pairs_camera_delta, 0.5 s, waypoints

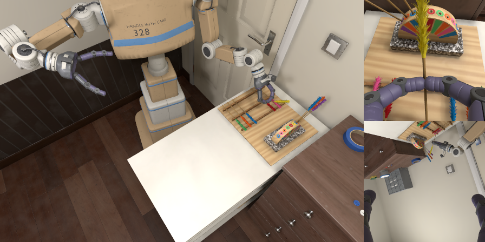R -263 -166 802, 94 16 30, 9 -97 23, 126, tips 0 -74 146, 0 74 147. L 431 -91 1149, 43 85 29, -76 52 -39, 0, tips 0 7 129, 0 -6 130. Base. Camera 1062, -4 -54 -84

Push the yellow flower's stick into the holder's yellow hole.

R: position x=+0 y=+0 z=+0 rotation rx=+0.1 ry=+0.0 rz=+0.0 index index_x=+0 index_y=+0 index_z=+0 | L: position x=+85 y=+12 z=-99 rotation rx=-32.5 ry=+11.9 rz=-16.7 thumb thumb_x=+0 thumb_y=-6 thumb_z=-3 index index_x=+0 index_y=+8 index_z=-5 | base forward=+0 left=+0 turn_left=+0.0
